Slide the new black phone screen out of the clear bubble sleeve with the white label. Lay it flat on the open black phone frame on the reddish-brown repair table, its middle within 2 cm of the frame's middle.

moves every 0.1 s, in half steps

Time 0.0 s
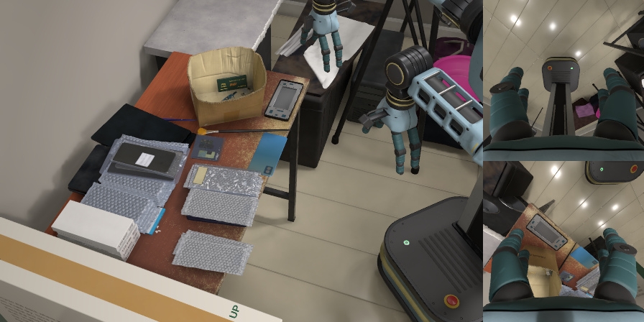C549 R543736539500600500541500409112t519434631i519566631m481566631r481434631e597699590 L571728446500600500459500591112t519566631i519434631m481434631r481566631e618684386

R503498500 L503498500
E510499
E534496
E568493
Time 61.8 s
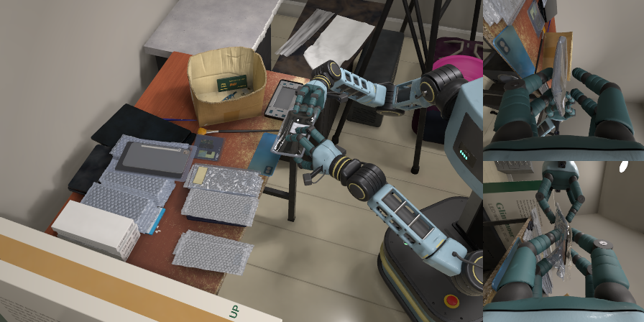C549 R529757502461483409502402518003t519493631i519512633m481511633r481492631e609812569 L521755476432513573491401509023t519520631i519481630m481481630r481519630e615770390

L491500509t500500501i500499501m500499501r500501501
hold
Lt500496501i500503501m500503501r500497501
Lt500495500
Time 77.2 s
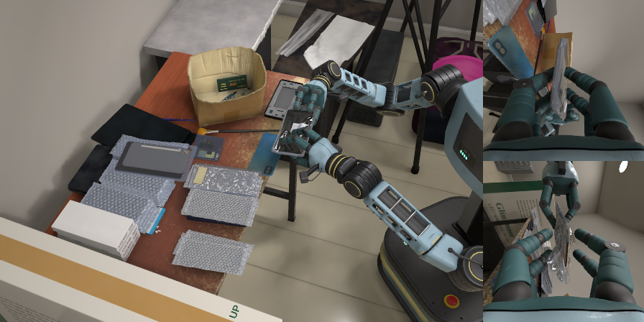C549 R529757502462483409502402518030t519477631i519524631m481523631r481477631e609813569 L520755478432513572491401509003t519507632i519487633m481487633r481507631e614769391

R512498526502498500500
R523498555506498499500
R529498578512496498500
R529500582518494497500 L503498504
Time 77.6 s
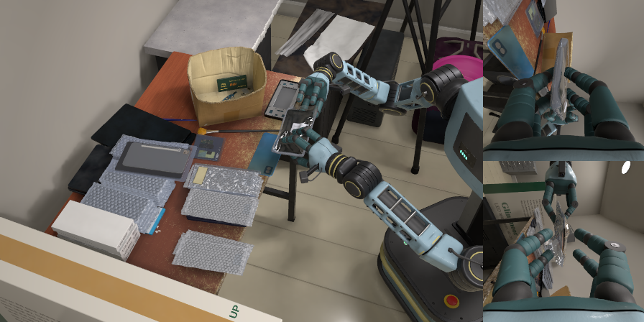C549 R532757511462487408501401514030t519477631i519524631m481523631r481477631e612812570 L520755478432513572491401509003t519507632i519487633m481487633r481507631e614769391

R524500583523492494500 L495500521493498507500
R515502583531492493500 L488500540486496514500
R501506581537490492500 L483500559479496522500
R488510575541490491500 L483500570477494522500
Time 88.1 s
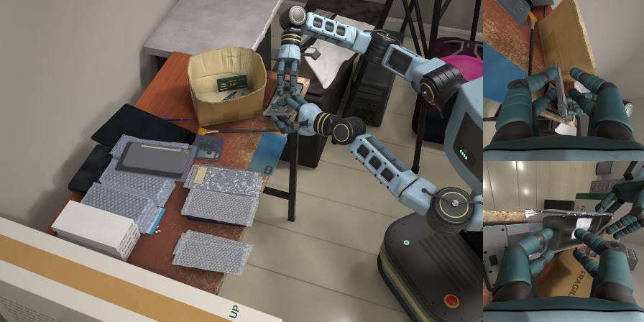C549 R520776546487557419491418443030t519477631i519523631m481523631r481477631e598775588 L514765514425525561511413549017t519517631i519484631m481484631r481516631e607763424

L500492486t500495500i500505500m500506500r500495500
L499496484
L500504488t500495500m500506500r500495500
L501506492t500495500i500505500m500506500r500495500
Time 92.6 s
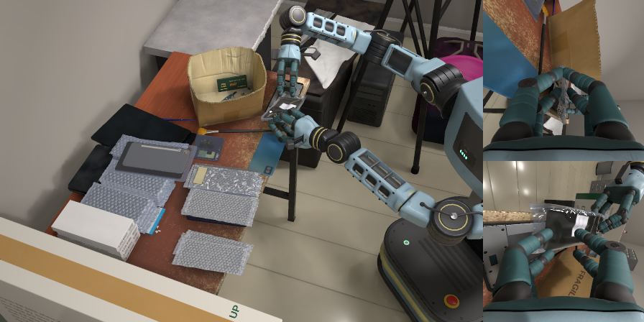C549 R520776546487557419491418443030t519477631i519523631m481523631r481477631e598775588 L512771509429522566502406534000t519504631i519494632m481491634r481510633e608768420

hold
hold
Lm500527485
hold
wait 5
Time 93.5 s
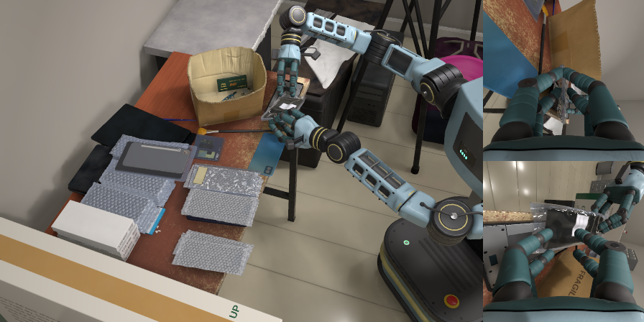C549 R520776546487557419491418443030t519477631i519523631m481523631r481477631e598775588 L512771509429522566502406534000t519504631i519494632m481491634r481510633e608768420

hold
hold
hold
hold
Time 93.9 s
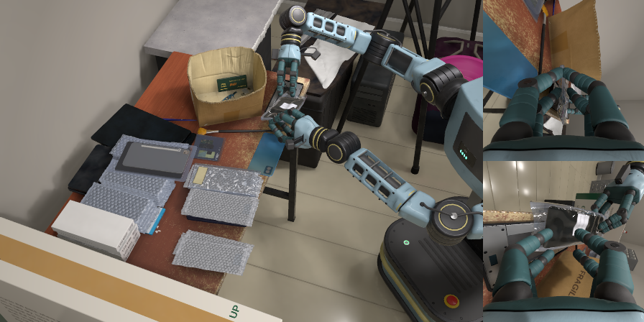C549 R520776546487557419491418443030t519477631i519523631m481523631r481477631e598775588 L512771509429522566502406534000t519504631i519494632m481491634r481510633e608768420

hold
hold
hold
R501494494503508495500 L504500499502498502500
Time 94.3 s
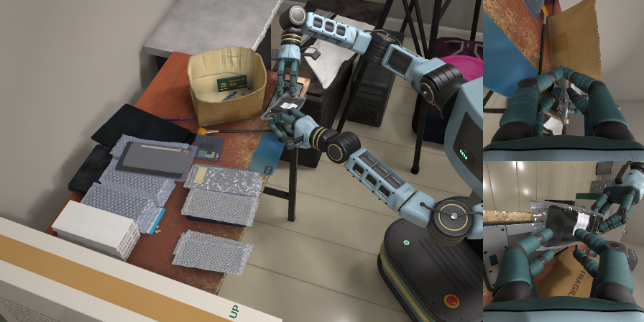C549 R520776546487557419491418443030t519477631i519523631m481523631r481477631e598775588 L512771509429522566502406534000t519504631i519494632m481491634r481510633e608768420

R500488488507516491500 L504500499505496503500
R497488484507516491500 L506500499507494507500
R497490484503510495500 L506498497509494507500
R498496488 L506500499509494507500
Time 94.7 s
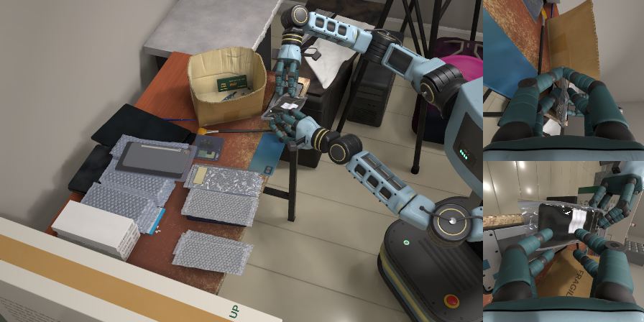C549 R520774544484561422483420442030t519477631i519523631m481523631r481477631e598774589 L513771509426518565504405531000t519504631i519494632m481491634r481510633e608771420

R501500494 L504500497509494507500
hold
L504498499
hold
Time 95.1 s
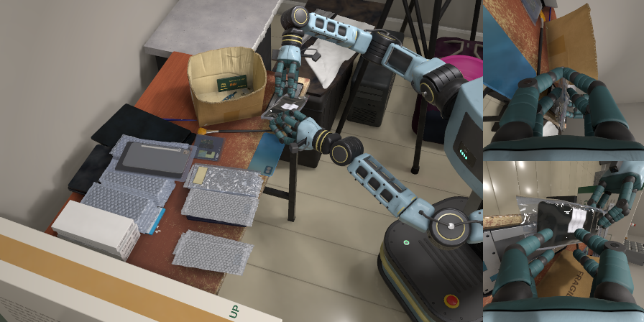C549 R519775543483560422483420442030t519477631i519523631m481523631r481477631e598774589 L513771509424514564506404528000t519504631i519494632m481491634r481510633e609775420

hold
hold
hold
hold
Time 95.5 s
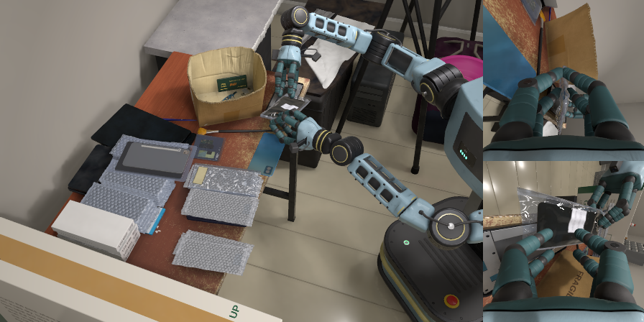C549 R519775543483560422483420442030t519477631i519523631m481523631r481477631e598774589 L513771509424514564506404527000t519504631i519494632m481491634r481510633e609775421

hold
hold
hold
hold
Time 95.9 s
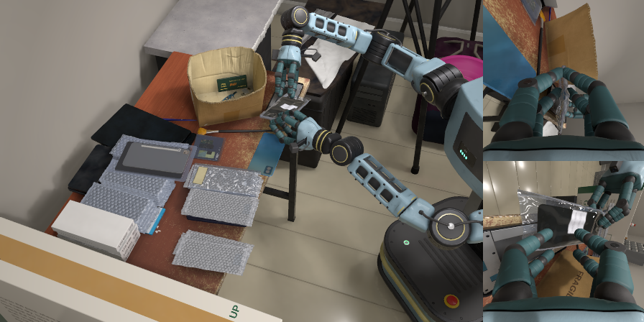C549 R519775543483560422483420442030t519477631i519523631m481523631r481477631e598774589 L513771509424514564506404527000t519504631i519494632m481491634r481510633e609775421

hold
hold
hold
hold
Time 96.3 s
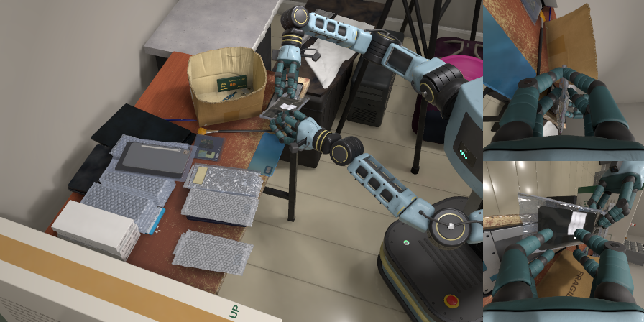C549 R519775543483560422483420442030t519477631i519523631m481523631r481477631e598774589 L513771509424514564506404527000t519504631i519494632m481491634r481510633e609775421

hold
hold
hold
hold
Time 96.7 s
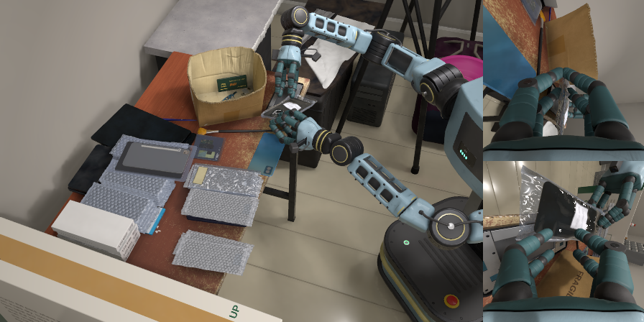C549 R519775543483560422483420442030t519477631i519523631m481523631r481477631e598774589 L513771509424514564506404528000t519504631i519494632m481491634r481510633e609775421

hold
hold
hold
hold
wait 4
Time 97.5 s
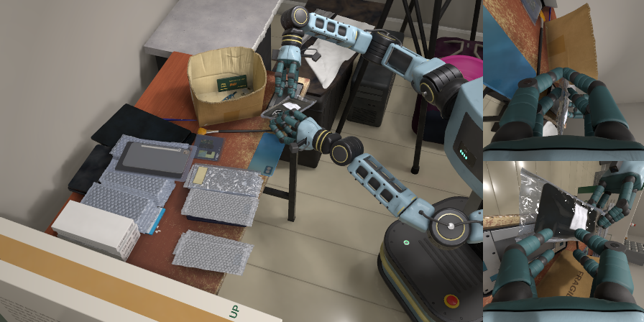C549 R519775543483560422483420442030t519477631i519523631m481523631r481477631e598774589 L513771509424514564506404527000t519504631i519494632m481491634r481510633e609775421

hold
hold
hold
hold
hold
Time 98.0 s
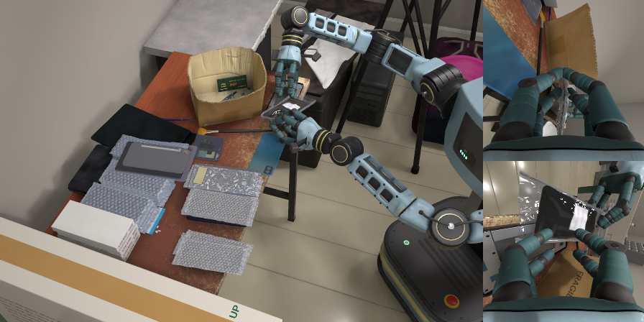C549 R519775543483560422483420442030t519477631i519523631m481523631r481477631e598774589 L513771509424514564506404527000t519504631i519494632m481491634r481510633e609775421

hold
hold
hold
hold
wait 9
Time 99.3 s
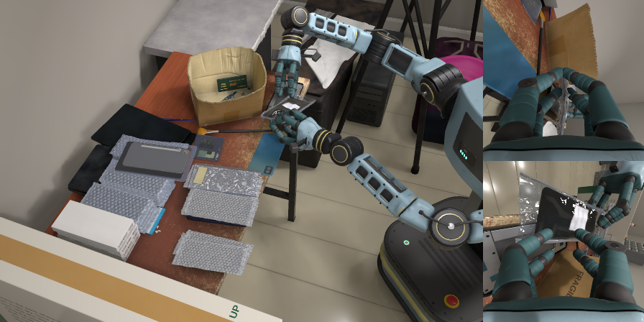C549 R519775543483560422483420442030t519477631i519523631m481523631r481477631e598774589 L513771509424514564506404527000t519504631i519494632m481491634r481510633e609775421

hold
hold
hold
hold
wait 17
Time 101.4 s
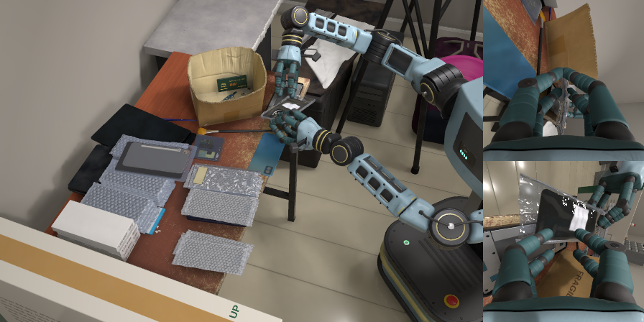C549 R519775543483560422483420442030t519477631i519523631m481523631r481477631e598774589 L513771509424514564506404527000t519504631i519494632m481491634r481510633e609775421

hold
hold
hold
hold
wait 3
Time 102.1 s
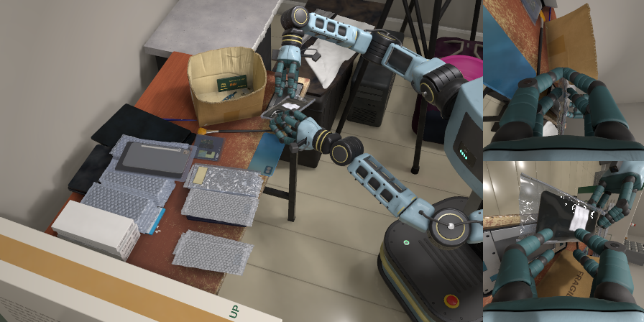C549 R519775543483560422483420442030t519477631i519523631m481523631r481477631e598774589 L513771509424514564506404527000t519504631i519494632m481491634r481510633e609775421

hold
hold
hold
hold
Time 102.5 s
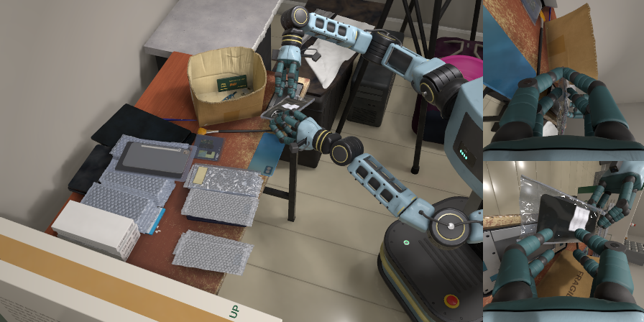C549 R519775543483560422483420442030t519477631i519523631m481523631r481477631e598774589 L513771509424514564506404527000t519504631i519494632m481491634r481510633e609775421

hold
hold
hold
R510492511496500503500t500499500
R516488524495500505500e511512502
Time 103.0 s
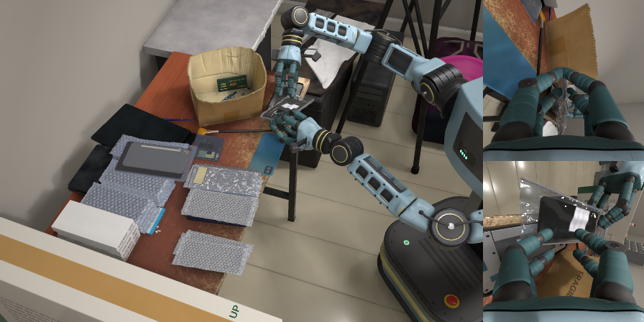C549 R519775543483560422483420442030t519477631i519523631m481523631r481477631e598775588 L513771509424514564506404527000t519504631i519494632m481491634r481510633e609775421

R522484535491502508500
R524482539487502508500t500494500i500506500m500507500r500494500 L504496499
R526482538483504509500t500494500r500493500 L502490498502500500500e498488498
R528482536481506507500 L502484498504500499500
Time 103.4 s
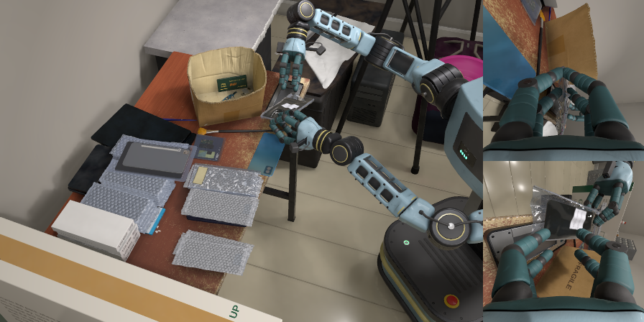C549 R523771550479553418486416448039t519472631i519527631m481527631r481473631e601780588 L513770509424514564506404527000t519504631i519494632m481491634r481510633e609775420

R529484532477510508500i500503500 L502478498508500499500
R533484529475512508500 L502472498510500498500
R534486525473512508500 L502466498512500498500
R536486521473512508500 L502460498514500498500
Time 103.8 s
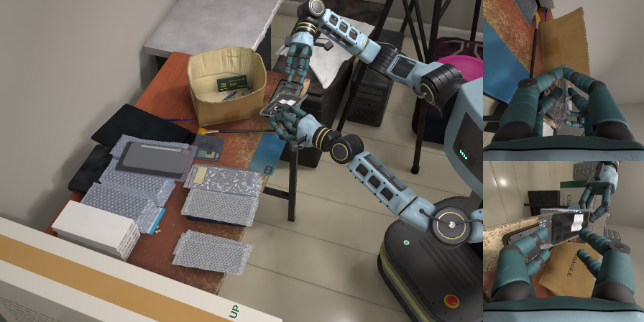C549 R528769555472541413488409461043t519470631i519530631m481530631r481470631e605789586 L513766508424511565505403523000t519504631i519494632m481491634r481510633e608774420

R533488515471514511500 L502458500514500498500
R530488509471514511500 L502460500514500498500
R527488504471514511500 L502464500512500498500
R524488500474514512500 L502470498512500498500
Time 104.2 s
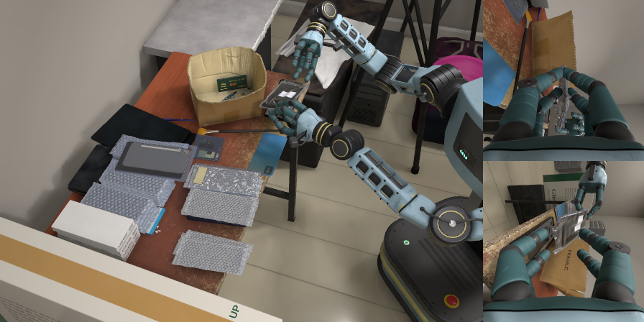C549 R532767557462524411491403478043t519470631i519530631m481530631r481470631e610799582 L512760509425508565503401515000t519504631i519494632m481491634r481510633e608772421

R524488498474514512500 L504476497
R522490496476514512500 L504484497506500499500
R515492495481510509500
hold
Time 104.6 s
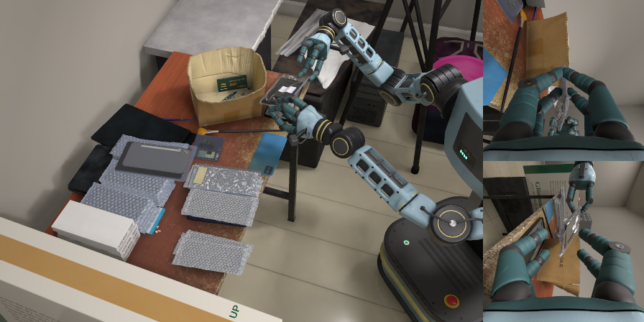C549 R535765557454509412496400492043t519470631i519530631m481530631r481470631e614807577 L513757508425506566502401512000t519504631i519494632m481491634r481510633e608772421

hold
R504498499 L502498500
hold
hold
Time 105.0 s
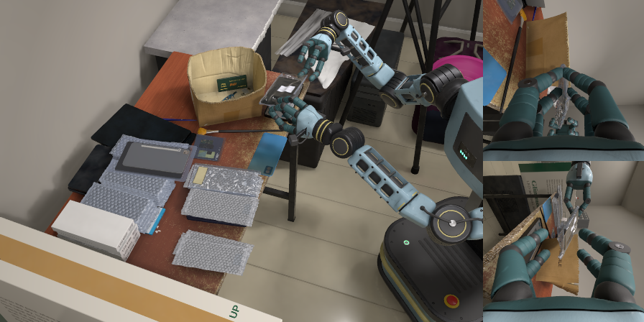C549 R536765557453507412497400494043t519470631i519530631m481530631r481470631e614808576 L512757508425506566502401511000t519504631i519494632m481491634r481510633e608772421

hold
hold
hold
hold
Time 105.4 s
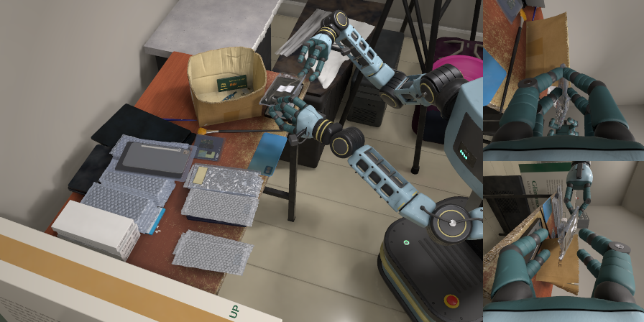C549 R536765557453507412497400494043t519470631i519530631m481530631r481470631e614808576 L512757508425506566502401511000t519504631i519494632m481491634r481510633e608772421

hold
hold
hold
hold
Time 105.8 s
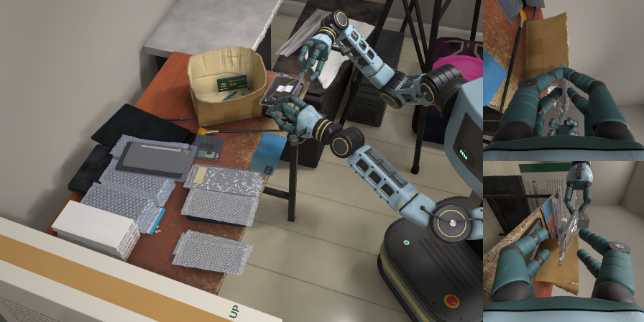C549 R536765557453507412497400494043t519470631i519530631m481530631r481470631e614808576 L512757508425506566502401511000t519504631i519494632m481491634r481510633e608772421

hold
hold
hold
hold
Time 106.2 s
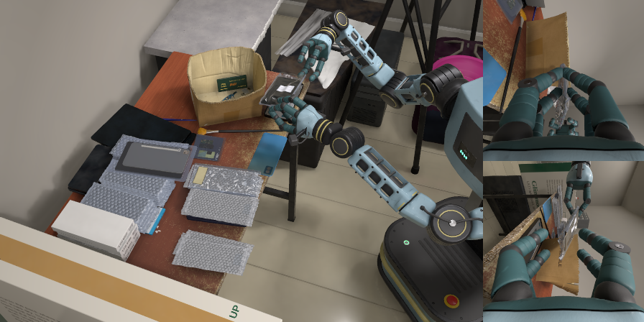C549 R536765557453507412497400494043t519470631i519530631m481530631r481470631e614808576 L512757508425506566502401511000t519504631i519494632m481491634r481510633e608772421

hold
hold
hold
hold
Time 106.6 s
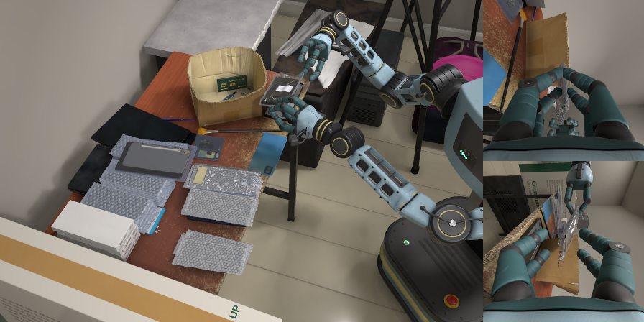C549 R536765557453507412497400494043t519470631i519530631m481530631r481470631e614808576 L512757508425506566502401511000t519504631i519494632m481491634r481510633e608772421

hold
hold
hold
hold
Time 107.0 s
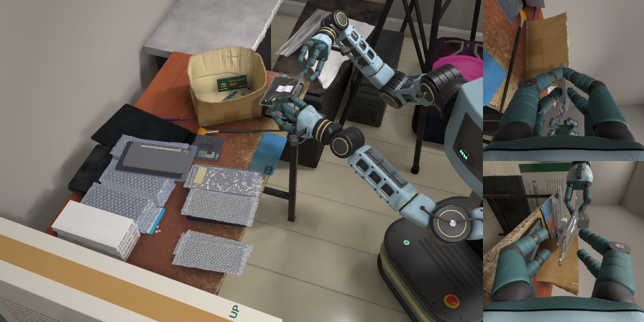C549 R536765557453507412497400494043t519470631i519530631m481530631r481470631e614808576 L512757508425506566502401511000t519504631i519494632m481491634r481510633e608772421

hold
hold
hold
hold
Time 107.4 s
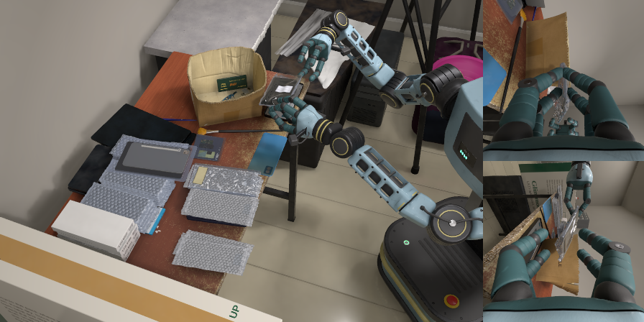C549 R536765557453507412497400494043t519470631i519530631m481530631r481470631e614808576 L512757508425506566502401511000t519504631i519494632m481491634r481510633e608772421

hold
hold
hold
hold
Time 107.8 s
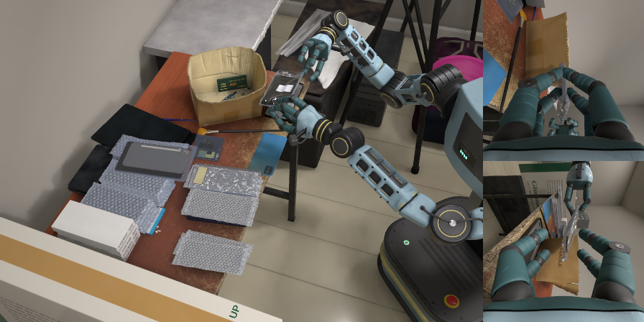C549 R536765557453507412497400494043t519470631i519530631m481530631r481470631e614808576 L512757508425506566502401511000t519504631i519494632m481491634r481510633e608772421

hold
hold
hold
hold
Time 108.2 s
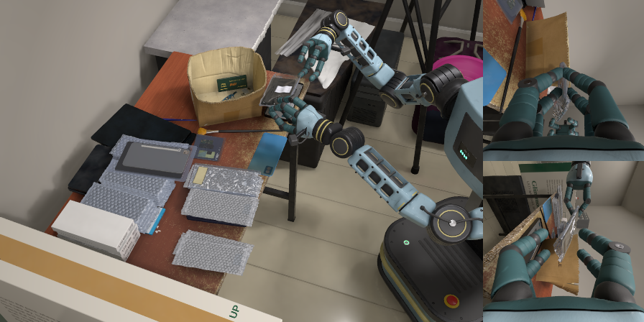C549 R536765557453507412497400494043t519470631i519530631m481530631r481470631e614808576 L512757508425506566502401511000t519504631i519494632m481491634r481510633e608772421

hold
hold
hold
hold
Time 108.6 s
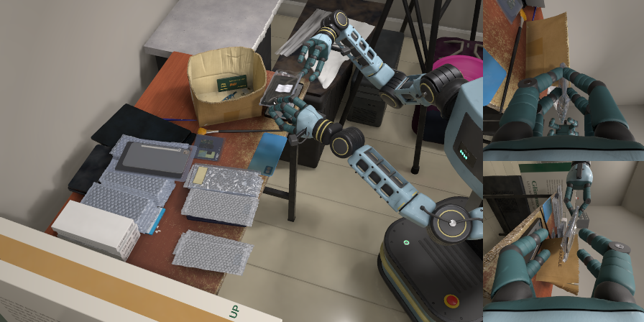C549 R536765557453507412497400494043t519470631i519530631m481530631r481470631e614808576 L512757508425506566502401511000t519504631i519494632m481491634r481510633e608772421

hold
hold
hold
hold
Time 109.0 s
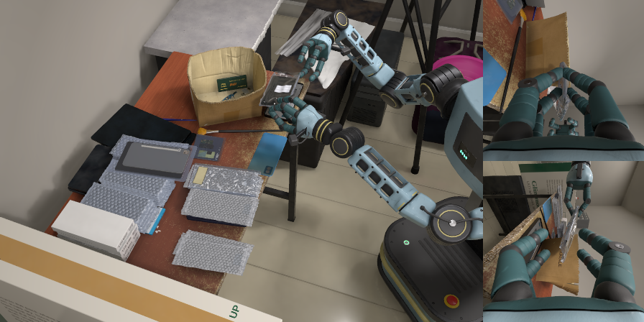C549 R536765557453507412497400494043t519470631i519530631m481530631r481470631e614808576 L512757508425506566502401511000t519504631i519494632m481491634r481510633e608772421

hold
hold
hold
hold
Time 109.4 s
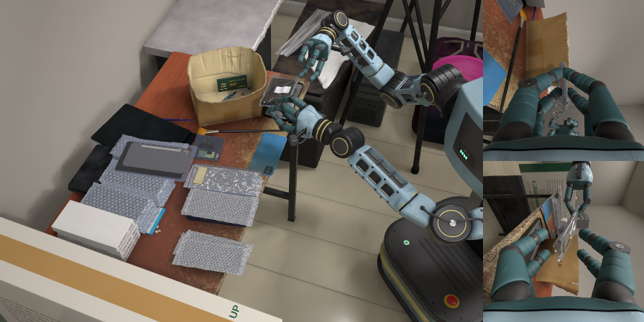C549 R536765557453507412497400494043t519470631i519530631m481530631r481470631e614808576 L512757508425506566502401511000t519504631i519494632m481491634r481510633e608772421

hold
hold
hold
hold
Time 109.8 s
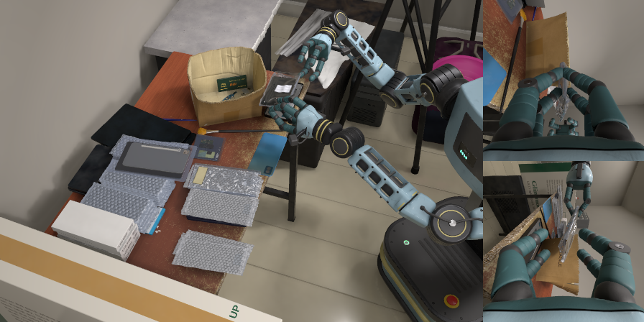C549 R536765557453507412497400494043t519470631i519530631m481530631r481470631e614808576 L512757508425506566502401511000t519504631i519494632m481491634r481510633e608772421

hold
hold
hold
hold
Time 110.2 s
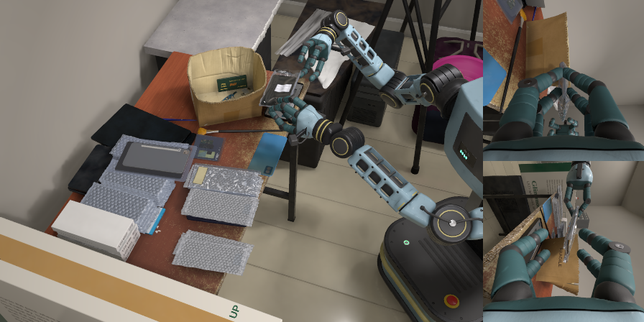C549 R536765557453507412497400494043t519470631i519530631m481530631r481470631e614808576 L512757508425506566502401511000t519504631i519494632m481491634r481510633e608772421

hold
hold
hold
hold
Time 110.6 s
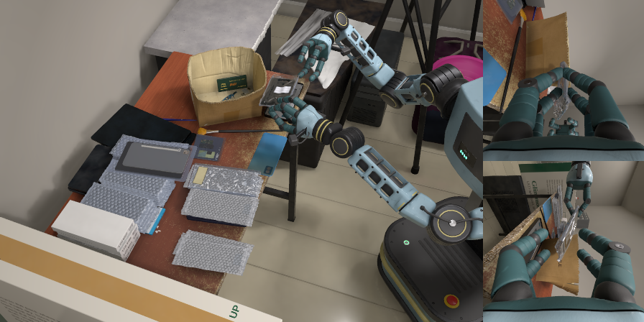C549 R536765557453507412497400494043t519470631i519530631m481530631r481470631e614808576 L512757508425506566502401511000t519504631i519494632m481491634r481510633e608772421

hold
hold
hold
hold
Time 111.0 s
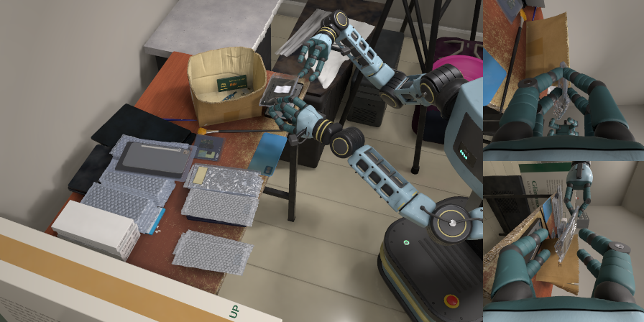C549 R536765557453507412497400494043t519470631i519530631m481530631r481470631e614808576 L512757508425506566502401511000t519504631i519494632m481491634r481510633e608772421

hold
hold
hold
hold
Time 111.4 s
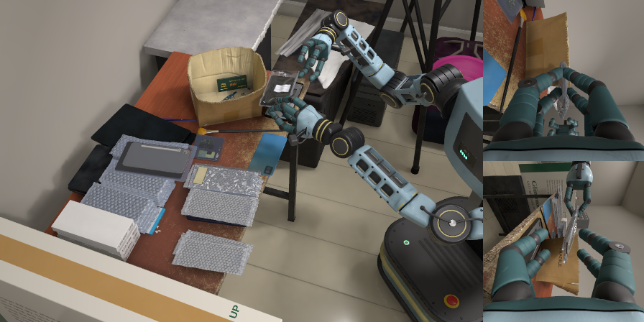C549 R536765557453507412497400494043t519470631i519530631m481530631r481470631e614808576 L512757508425506566502401511000t519504631i519494632m481491634r481510633e608772421

hold
hold
hold
hold
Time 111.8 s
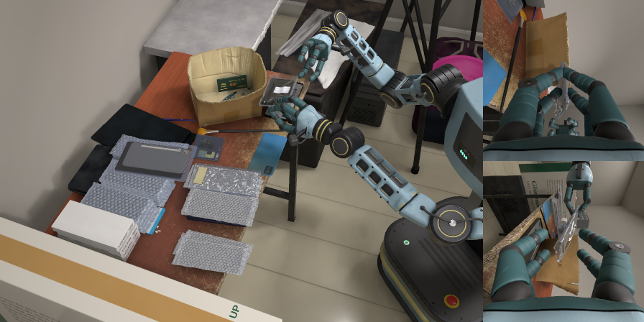C549 R536765557453507412497400494043t519470631i519530631m481530631r481470631e614808576 L512757508425506566502401511000t519504631i519494632m481491634r481510633e608772421

hold
hold
hold
hold
